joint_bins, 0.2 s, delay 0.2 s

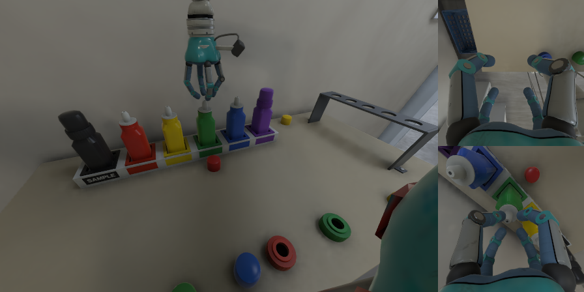R joints 71 55 -67 93 85 -88 -23, 496 -258 206, -1 -1 -100, 27 96 -1, 27, tips 0 -20 123, 21 0 122, 0 21 122, -20 0 122. L joints 87 64 -92 134 -94 72 26, 319 211 208, -1 1 -100, 48 -88 -1, 66, tips 0 40 123, 39 0 123, 0 -39 123, -39 0 123. Torso joints 495. Base. Head -36 38. Camera 147 -51 341, 64 -46 -62, -59 -81 0

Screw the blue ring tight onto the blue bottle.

128 135 131 143 131 126 137 66 128 128 128 128 128 128 128 128 128 128 128 128 106 94 121 125 96 136 194 130 128 133 129 136 128 130 128 120 130 120 128 130 128 128 128 128 128 128
